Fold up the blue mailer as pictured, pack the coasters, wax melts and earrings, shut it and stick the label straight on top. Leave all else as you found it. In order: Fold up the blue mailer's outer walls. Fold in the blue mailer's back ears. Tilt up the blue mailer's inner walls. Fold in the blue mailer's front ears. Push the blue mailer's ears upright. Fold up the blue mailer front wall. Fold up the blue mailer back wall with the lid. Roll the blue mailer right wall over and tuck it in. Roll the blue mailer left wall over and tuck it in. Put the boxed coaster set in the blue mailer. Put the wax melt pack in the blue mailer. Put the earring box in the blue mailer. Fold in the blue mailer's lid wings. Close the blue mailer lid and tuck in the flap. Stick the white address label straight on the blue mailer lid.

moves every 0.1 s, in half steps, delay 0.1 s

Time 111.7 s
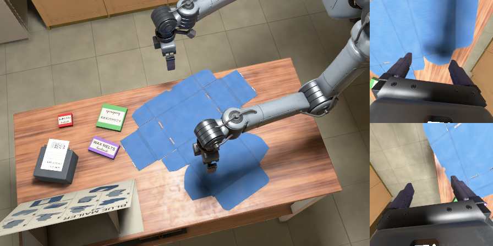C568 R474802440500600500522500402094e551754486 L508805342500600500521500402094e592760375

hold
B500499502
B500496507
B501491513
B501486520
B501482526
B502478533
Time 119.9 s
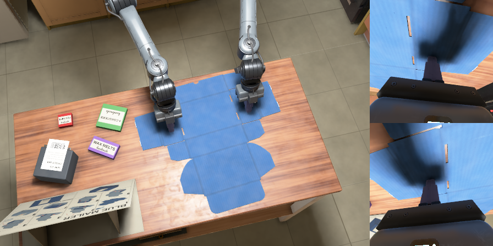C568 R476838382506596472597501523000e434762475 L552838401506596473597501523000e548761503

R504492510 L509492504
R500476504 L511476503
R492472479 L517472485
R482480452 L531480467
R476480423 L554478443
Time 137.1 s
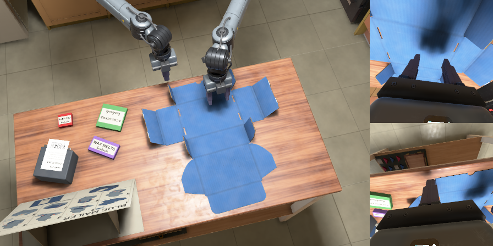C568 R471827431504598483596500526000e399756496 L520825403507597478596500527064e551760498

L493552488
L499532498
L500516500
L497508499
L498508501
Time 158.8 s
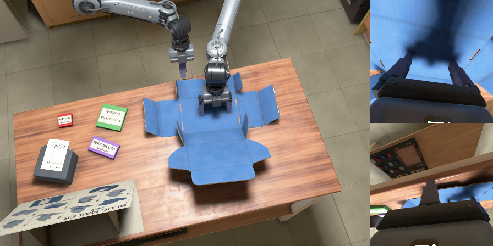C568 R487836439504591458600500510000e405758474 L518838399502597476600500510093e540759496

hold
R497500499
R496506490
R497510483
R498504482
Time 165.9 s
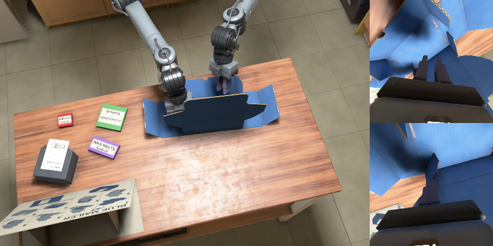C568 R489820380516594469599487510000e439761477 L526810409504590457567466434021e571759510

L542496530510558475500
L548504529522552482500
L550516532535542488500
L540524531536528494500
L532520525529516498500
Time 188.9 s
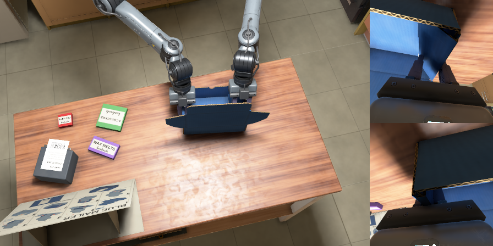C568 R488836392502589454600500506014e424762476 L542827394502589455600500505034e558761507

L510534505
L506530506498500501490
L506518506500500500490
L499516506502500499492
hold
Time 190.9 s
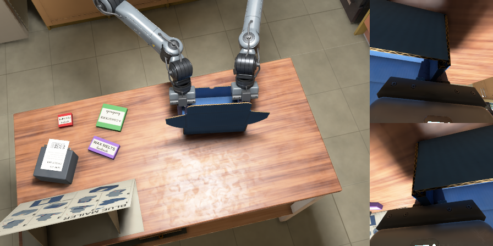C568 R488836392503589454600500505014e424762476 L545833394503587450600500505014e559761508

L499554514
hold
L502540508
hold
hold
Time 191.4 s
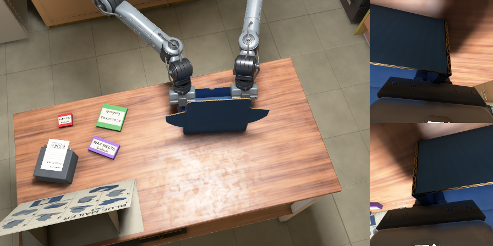C568 R488836392503589454600500506014e424762476 L545836395503588453600500505019e558761507

hold
R498514504493502500516 L503524501494500501511
R497508502493502500522 L503510498493500500517
R498494501 L502492496
R499476503 L501476497
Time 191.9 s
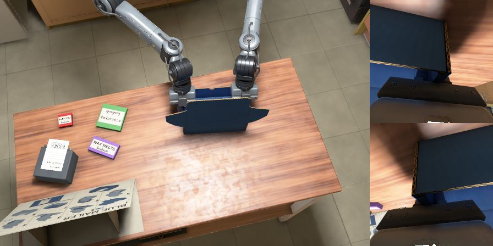C568 R488836392502589454600500505015e424762476 L545835396503589454600499505019e559761507

R499460506 L501462502
R499450510e474494492 L501452509
R498432520e463492485 L500434523
R494414532500500500540e454490474 L502414534501500502540
R485416549503500501540 L512416549503500501540
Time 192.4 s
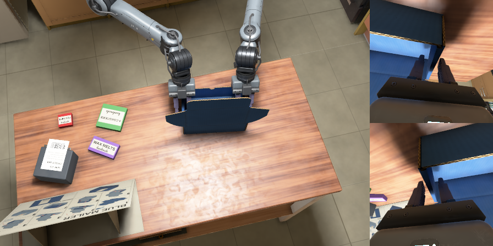C568 R487823395502587451600500505036e418761475 L545824398503587452600500505036e560761513

R478432560506500501540 L519432561504500500540
R475454555506500501530 L520456558504500500529
R479474539 L518474541504500500500
R489488521503500501500 L513488520
R497498507 L504498507
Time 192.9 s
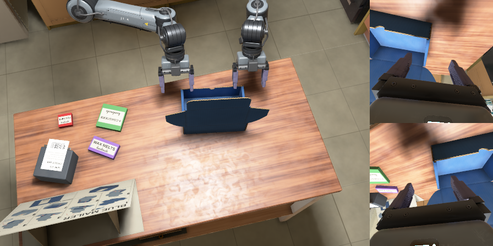C568 R482807409502589454600500505094e403755462 L549807413502589455600500505094e559761527

hold
hold
hold
hold
L501502497
R501500497 L500502496
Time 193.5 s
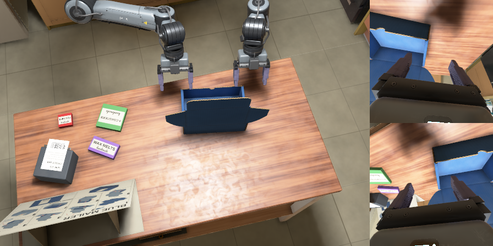C568 R482807409502589455600500505094e403755462 L549807413502589455600500505094e559761527

L498500497
hold
hold
hold
B500500498
B501500488
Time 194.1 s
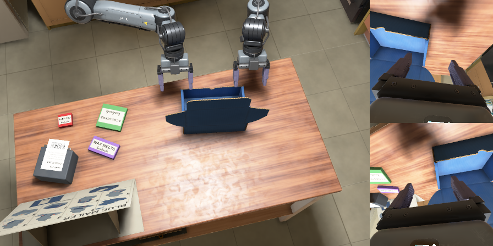C568 R482807409502589455600500505094e403755462 L549807412502589455600500505094e559761527

B502500474
B503500459
B504500446
B505500437
B505500432
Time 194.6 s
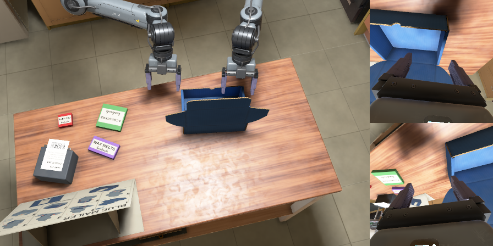C568 R468807409496589455600500491094e398755471 L535807403496589455600500491094e561761517

B505500430
B505500431
B505500436
B504500445
B504500457
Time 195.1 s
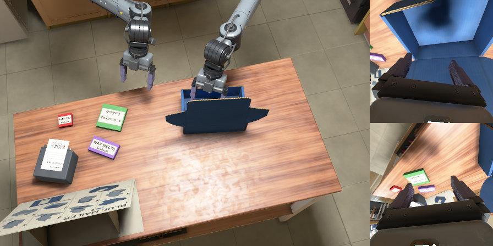C568 R443807414484589457594500466094e392755493 L506807391485589457594500466094e561761494

B503500471
B501500486
hold
hold
hold
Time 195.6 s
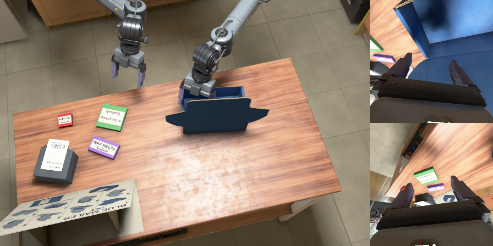C568 R436807417481589459591500459094e391755501 L498807389482589459591500459094e559761486

hold
hold
hold
Le511498491
Le520496483
R497500499500500500478 L499500498
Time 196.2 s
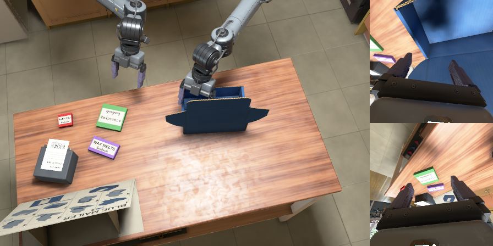C568 R436807417481589459591500459094e391755500 L497807389482589459591500459094e560761486

R485500498502498499500 L484500501502498499500e506500480
R466500495503498498500 L462500503504498500500e497502469
R443500491505496497500 L440500502506496499500e483502454
R422500487506494499500 L421502502506496499500e468502444
R406502488509494499500 L406502504508494498500
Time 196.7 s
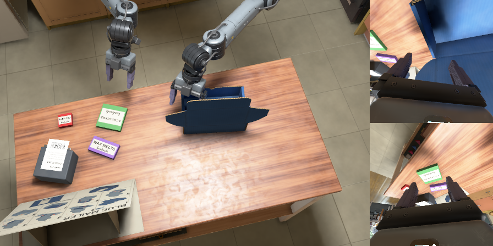C568 R427807415484591461592500461072e397758512 L488807389483591461592500461094e560761478

R397500486508494498500 L399500504510494496500
R392502484510494496500 L394500504510494496500
R395508485511494498500 L394504507510494496500
R412522475512494497500 L403516499512492497500
R433540464514492496500 L416534493514490496500
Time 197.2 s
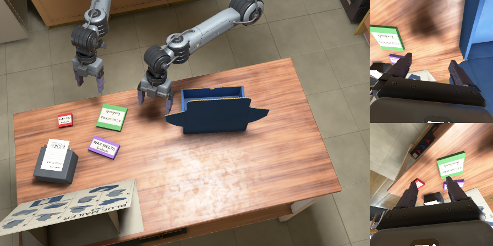C568 R400808411489595469595501468072e422762518 L460808390489594468594500467094e543760461

R460558454516490495500 L438556487516490495500
R477568451516488495500 L456570482518488496500
R488556458513490494500 L474564485516490495500
R494538471508494498500 L485546491510494496500
R497520488504498500500 L495524496504496500500
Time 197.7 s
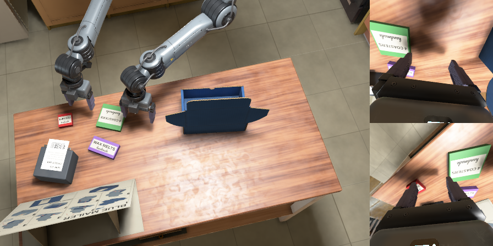C568 R391823400496598482597500477072e424762496 L446823387496598482597500476094e519753453

L500508500
R500500500
L500500500
R500502500 L500502500
R504520500 L498522501e499494487
R508546498 L497546499e492488479
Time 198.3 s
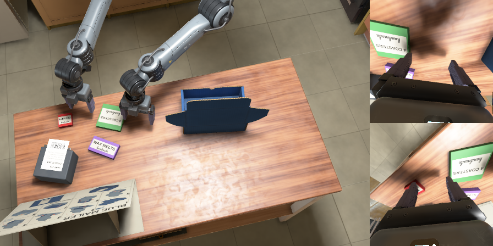C568 R391827399496599483597500477072e423761493 L445827387496598483597500477094e516751451

R508554498 L499554498e485486483
R504548500 L495546503e482486485
R506532499 L491532505e484488486
R510518496 L491518501e485490488
R510508496 L491508501e488492491
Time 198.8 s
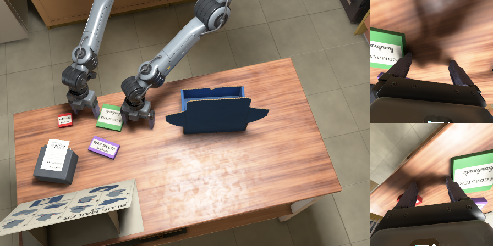C568 R393837398496599483597500477072e423760491 L444838387496598483597500477094e513748447

R509502499 L491502501e490492492
L494500501e494496494
hold
hold
hold
Re490502504
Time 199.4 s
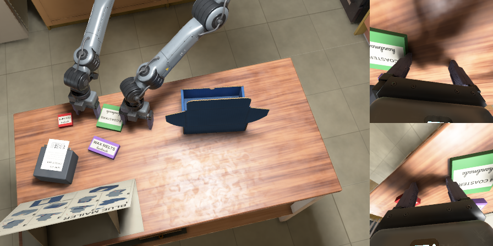C568 R394838398496598483597500477072e423760490 L443838387496598483597500478093e511747446

Re473502510
R504500500e462500511
Re459498509
Re457498506
Re456496501
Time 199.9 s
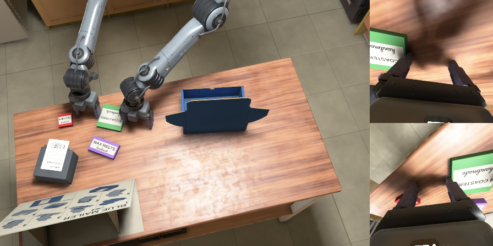C568 R394838398495598483597501477071e416760493 L443838387496598483597500478093e511747446

Re454492498
Re454488493
Re452486490
Re449484487
R504498500e459486487 L495498503
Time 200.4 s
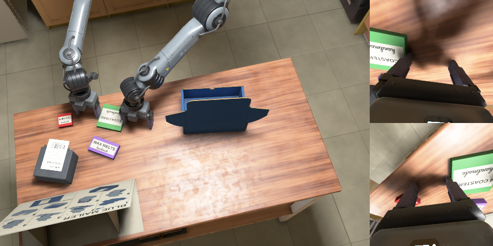C568 R394838398495598483597501477071e400757491 L443838387496598483597500478093e511747446

R504494500e480492494 L497494502
R503480498 L497480502
R502458496 L496456500
R505436497 L496434500
R508416498 L497416499
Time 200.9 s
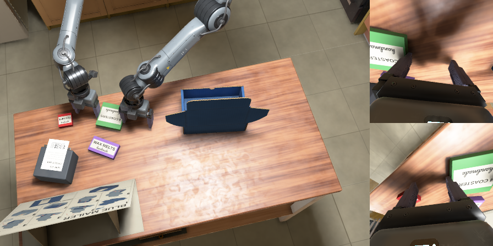C568 R394834398495599483597501477072e397756491 L443834387497598483597500478093e514748447

R517414497499498498500 L508414502
R532426494 L527426502501498502500
R558450495499496498500 L553448505501496502500
R583474494499492498500 L577472507501494502500
R600488495500492500500 L593488511501492502500
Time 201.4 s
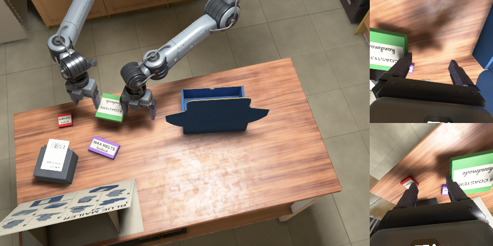C568 R401814398496598483598500479072e410759491 L450815388497598483598500479093e523754452

R607494495500492500500 L601494511500492500500
R609496494499490498500 L604496509500492500500
R608496492500490496500 L602496510501492502500
R608496492501490497500 L603496511501490502500
R611498493499490498500 L605498510500490500500
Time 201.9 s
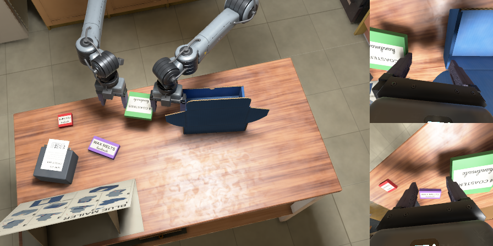C568 R428813397497599483599501487072e416760490 L477813390498599483599500486093e540761465

R611498493499490498500 L604498509500492500500
R609496494499492498500 L604498509498492501500
R611496493498492497500 L604498509498492501500
R612498495498490497500 L604498509500492500500
R609498494499490498500 L602496510500492500500
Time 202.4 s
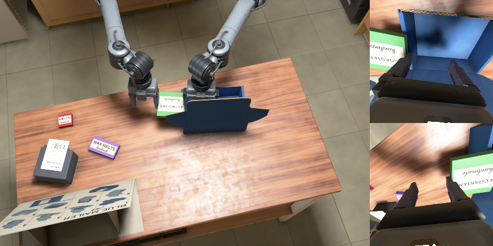C568 R459813395498598483600501495072e423758482 L509813393499598482600500495093e551762484

R611496493501490497500e538482455 L602496510500492500500
R609496494501490497500 L601498511500492500500
R604496493499492498500 L594498508500492500500
R588496495498492497500 L580498507500492500500
R563496496 L557498505
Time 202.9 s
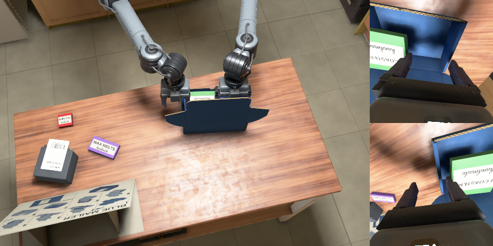C568 R484813394499599483600502502071e431754472 L534813395501599483600499502093e549762493

R539496499 L533498503
R521496499501498497500
hold
L497498499499498503500
L497498499
